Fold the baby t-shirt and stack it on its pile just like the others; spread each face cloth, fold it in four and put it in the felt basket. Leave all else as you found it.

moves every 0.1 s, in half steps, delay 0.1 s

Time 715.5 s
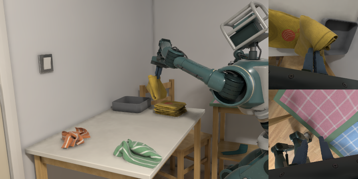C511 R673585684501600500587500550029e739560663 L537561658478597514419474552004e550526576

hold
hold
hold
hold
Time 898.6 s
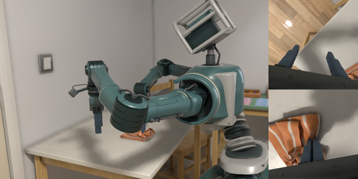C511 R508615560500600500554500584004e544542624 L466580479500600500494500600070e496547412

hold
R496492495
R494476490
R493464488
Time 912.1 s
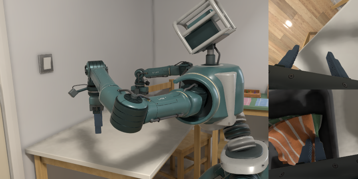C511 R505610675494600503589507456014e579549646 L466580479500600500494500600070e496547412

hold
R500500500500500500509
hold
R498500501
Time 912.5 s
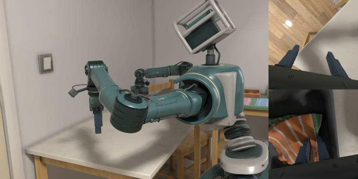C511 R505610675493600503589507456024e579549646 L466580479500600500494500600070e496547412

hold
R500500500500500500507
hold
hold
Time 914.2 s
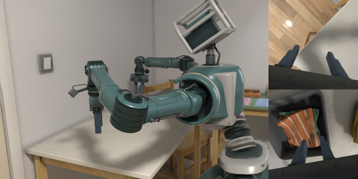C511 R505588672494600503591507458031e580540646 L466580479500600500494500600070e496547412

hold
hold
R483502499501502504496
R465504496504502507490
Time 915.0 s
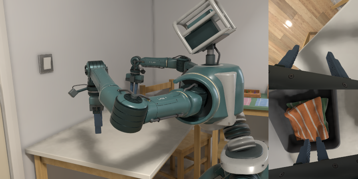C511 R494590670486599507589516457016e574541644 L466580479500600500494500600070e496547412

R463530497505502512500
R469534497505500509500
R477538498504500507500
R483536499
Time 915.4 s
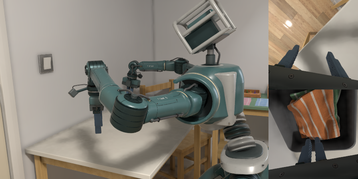C511 R487596670480597510587523457010e572543643 L466580479500600500494500600070e496547412

R492522499501500502500
R494506500501500502503
R500500500
R500500500500500500496
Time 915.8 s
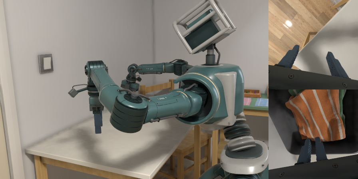C511 R485600670478597511587525457013e570545643 L466580479500600500494500600070e496547412

R500500500
hold
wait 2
R500508500
R500518500
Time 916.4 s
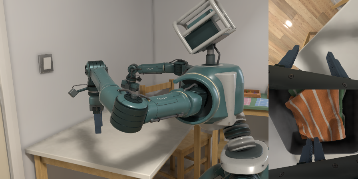C511 R486600670478597511587524457007e570545643 L466580479500600500494500600070e496547412

R500526500
R499526498
R499526498
R499526498
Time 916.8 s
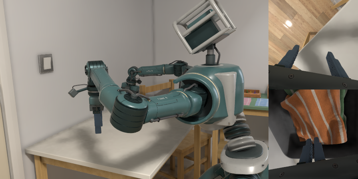C511 R485604669478597511587524457007e570547643 L466580479500600500494500600070e496547412

R500526500
R500520500
R500512500
hold
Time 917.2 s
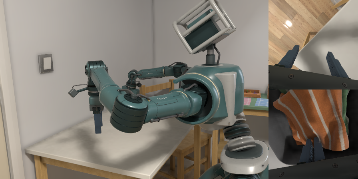C511 R485610669478597511587524457007e570549643 L466580479500600500494500600070e496547412

R500500500500500500497
hold
R500500500500500500506
hold
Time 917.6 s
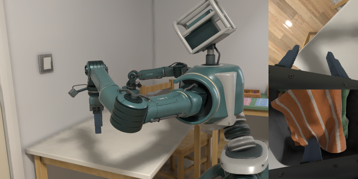C511 R485610669478597511587524457000e570550643 L466580479500600500494500600070e496547412

hold
hold
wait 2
R496502501
R493504504
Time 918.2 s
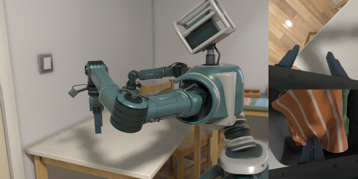C511 R485610669478597511587524457006e570550643 L466580479500600500494500600070e496547412

R491504505
R492502506
R492500506
R490500506
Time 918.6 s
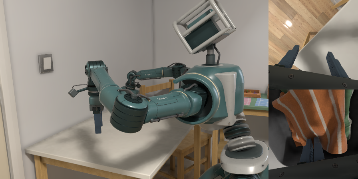C511 R484611670478597511587524457006e568550642 L466580479500600500494500600070e496547412

R488502507
R489502509
R491502508
R491500508
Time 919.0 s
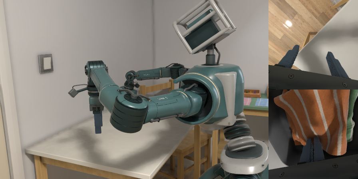C511 R481611672478597511587524457006e564551641 L466580479500600500494500600070e496547412

R491500508
R492500506
R495502504
hold
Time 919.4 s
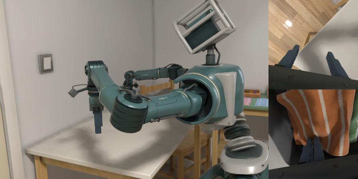C511 R480611673478597511587524457006e562551640 L466580479500600500494500600070e496547412

hold
hold
R500486500
R503470500
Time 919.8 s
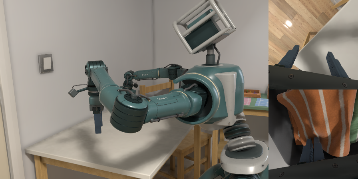C511 R480611673478597511587524457006e561551639 L466580479500600500494500600070e496547412

R504460499
R506458498499500498507
R506454498
R509452495499500498513
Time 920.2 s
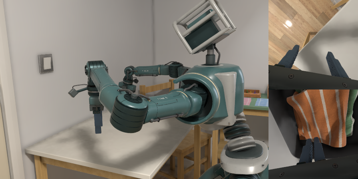C511 R481602673479597510587524456012e563548640 L466580479500600500494500600070e496547412

R512450495
R513452494500500497505
R515456493499500496500e510474499
R516458491497500497505e511472501
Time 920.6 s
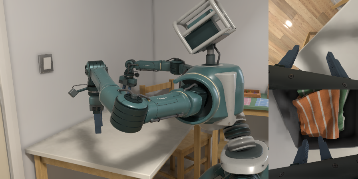C511 R483591672480597510587522457025e565543640 L466580479500600500494500600070e496547412

R516464491
R515470493
R510484497
hold
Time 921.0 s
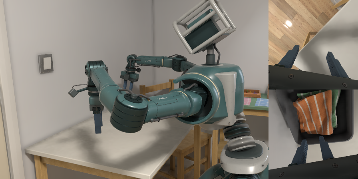C511 R486584670481598509587521456030e568538641 L466580479500600500494500600070e496547412

R498500501
hold
hold
R508480485500496497509
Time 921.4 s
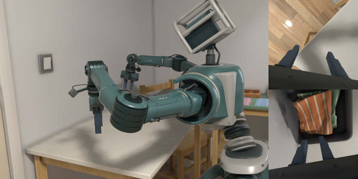C511 R486584670481598509587521456030e568538641 L466580479500600500494500600070e496547412

R517458470500492494520
R523446459500488494500
R525446452499486493520
R526450444499484493500
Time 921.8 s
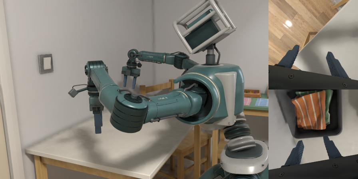C511 R490575664484598508591518462054e571535641 L466580479500600500494500600070e496547412

R528458437499482493512
R530466430499480493500
R531472425499478493509
R529476420499476493500
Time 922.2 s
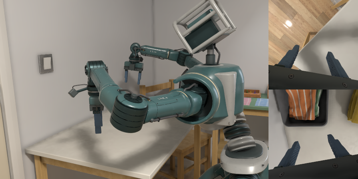C511 R496567650488599507596514475075e576530642 L466580479500600500494500600070e496547412

R528478416498476494508
R526480416498478494500
R524484414499478493507e502482493
R523488415499478493500
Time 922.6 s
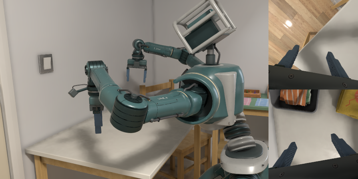C511 R502562632491600504599509492092e579528642 L466580479500600500494500600070e496547412

R523492418499480493505
R519494426498482494500
R515498437499486496500
R509500461499492498500
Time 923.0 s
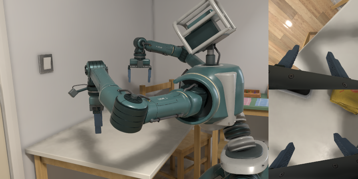C511 R506560615495600503600505507100e577525640 L466580479500600500494500600070e496547412

hold
R500500500
hold
hold
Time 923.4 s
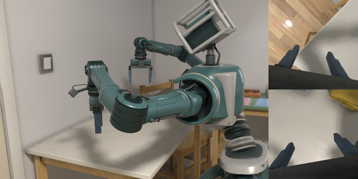C511 R507560611495600503600504509100e577525640 L466580479500600500494500600070e496547412

hold
hold
hold
hold
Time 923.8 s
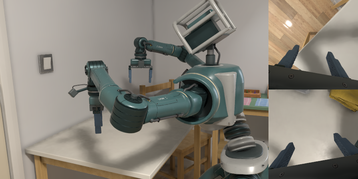C511 R507560611495600502600504509100e577525640 L466580479500600500494500600070e496547412

hold
hold
hold
hold
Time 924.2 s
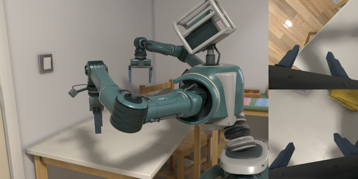C511 R507560611495600502600504509100e577525640 L466580479500600500494500600070e496547412

done
